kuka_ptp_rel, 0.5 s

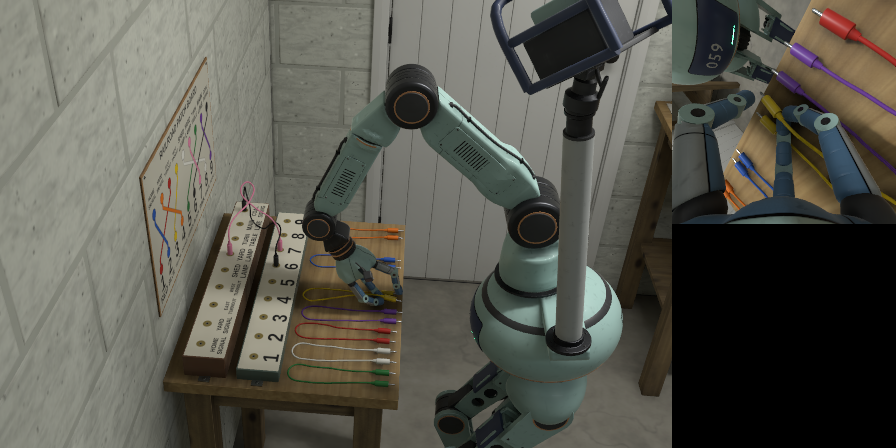R joints -2 33 114 1 59 1, 285 17 20, -56 0 -83, 83 0 -56, 23, tips 0 -45 147, 5 3 146, -6 3 146. Torso joints 275. Base. Camera 269 1469 1239, 7 -82 -57, -100 -9 2

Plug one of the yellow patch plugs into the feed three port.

PTP_REL {A1 0.10, A2 5.69, A3 -7.11, A4 0.08, A5 10.58, A6 -0.04}
GRIP(21.8)
